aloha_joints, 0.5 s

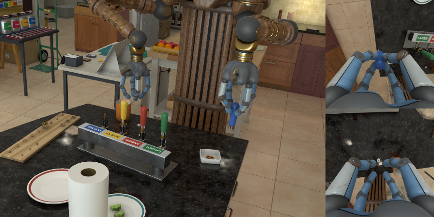R joints 41 103 -108 121 -89 68 38, 571 -139 185, 1 -1 -100, -77 -64 0, 36, tips 0 -28 179, 28 0 179, 0 28 179, -28 0 179. L joints 39 95 -83 54 90 -99 151, 864 417 361, 0 0 -100, 71 -71 0, 22, tips 0 21 178, 20 0 179, 0 -21 179, -22 0 178. Torso joints 481. Base. Camera 2074 653 860, -85 -36 -40, -42 90 8
[0.679, 1.661, -1.442, 0.950, 1.567, -1.723, 2.631, 0.11, 0.000, 0.021, 0.178, 0.020, 0.000, 0.179, 0.000, -0.021, 0.179, -0.022, 0.000, 0.178, 0.722, 1.797, -1.893, 2.110, -1.550, 1.184, 0.659, 0.18, 0.000, -0.028, 0.179, 0.028, 0.000, 0.179, 0.000, 0.028, 0.179, -0.028, 0.000, 0.179, 0.481, 0.000, 0.000, 0.000]

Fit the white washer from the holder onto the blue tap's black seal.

[0.678, 1.661, -1.442, 0.949, 1.567, -1.722, 2.631, 0.04, -0.002, 0.010, 0.173, 0.005, 0.001, 0.171, -0.001, -0.004, 0.170, -0.005, 0.001, 0.169, 0.723, 1.775, -1.935, 2.214, -1.627, 1.158, 0.856, 0.18, 0.000, -0.028, 0.178, 0.028, 0.000, 0.179, 0.000, 0.028, 0.179, -0.028, 0.000, 0.179, 0.481, 0.000, 0.000, 0.000]
